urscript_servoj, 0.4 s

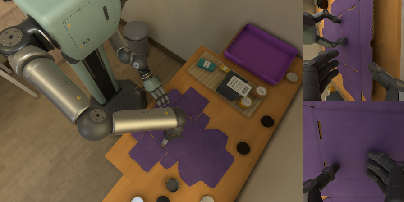R joints 87 7 -117 69 -63 7 59, 580 -46 20, 1 1 -100, -8 100 1, 58, tips 0 -40 145, 23 37 146, 0 36 147, -23 35 146. L joints -28 -6 -33 130 36 -49 -36, 434 47 73, 74 -18 -64, -63 15 -77, 61, tips 0 40 144, 23 -39 147, 0 -39 147, -23 -39 147. Torso joints 783. Base. Camera 618 -242 957, -24 28 -93, 76 66 0
servoj([1.5249, 0.1259, -2.0343, 1.1960, -1.0979, 0.1215, 1.0350]) # right
rq_move(138) # right
set_thumb([0.000, -0.040, 0.145]) # right
set_index([0.023, 0.037, 0.146]) # right
set_middle([0.000, 0.036, 0.147]) # right
set_ring([-0.023, 0.035, 0.146]) # right
servoj([-0.4883, -0.1127, -0.5690, 2.2678, 0.6312, -0.8569, -0.6250]) # left
rq_move(131) # left
set_thumb([0.000, 0.040, 0.144]) # left
set_index([0.023, -0.039, 0.147]) # left
set_middle([0.000, -0.039, 0.147]) # left
set_ring([-0.023, -0.039, 0.147]) # left
set_torso([0.783])
set_base([0.000, 0.000, 0.0000])

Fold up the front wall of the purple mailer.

servoj([1.4939, 0.1226, -2.0468, 1.1776, -1.0791, 0.1136, 1.0336]) # right
rq_move(168) # right
set_thumb([0.000, -0.031, 0.144]) # right
set_index([0.023, 0.033, 0.146]) # right
set_middle([0.000, 0.032, 0.147]) # right
set_ring([-0.023, 0.032, 0.146]) # right
servoj([-0.4379, -0.0693, -0.5229, 2.2720, 0.4785, -0.9170, -0.5065]) # left
rq_move(169) # left
set_thumb([0.000, 0.027, 0.144]) # left
set_torso([0.781])
set_base([0.000, 0.000, -0.0001])
